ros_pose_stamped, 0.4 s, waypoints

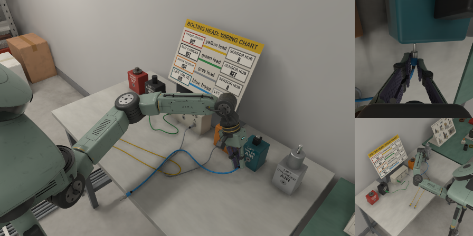R 749 -326 58, 1 -38 -93, -7 -92 37, 12. Base. Camera 92 -593 801, 59 52 -62, 67 -74 1
pose: {position: {x: 0.7489, y: -0.3264, z: 0.0577}, orientation: {x: 0.981, y: -0.035, z: 0.011, w: 0.191}}
gripper: {position: 0.0124}
base: {forward: 0.0000, left: 0.0000, turn_left: 0.000}

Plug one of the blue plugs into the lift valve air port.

pose: {position: {x: 0.7543, y: -0.3269, z: 0.0593}, orientation: {x: 0.981, y: -0.025, z: 0.007, w: 0.191}}
gripper: {position: 0.0003}
base: {forward: -0.0001, left: 0.0000, turn_left: 0.000}
